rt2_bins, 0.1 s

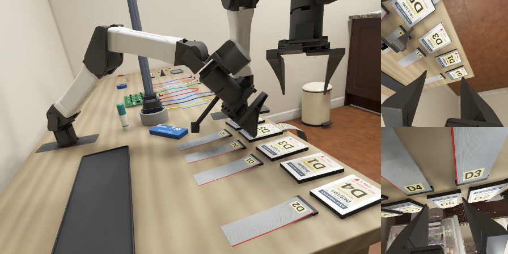R 261 262 807, -8 64 -76, -99 -13 0, 75. L 390 351 935, 24 -16 -96, 53 85 -1, 75. Camera 876 78 1104, -92 5 -39, 11 98 -15

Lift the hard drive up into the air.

0 128 130 128 131 129 129 0 128 128 128 128 128 128 0
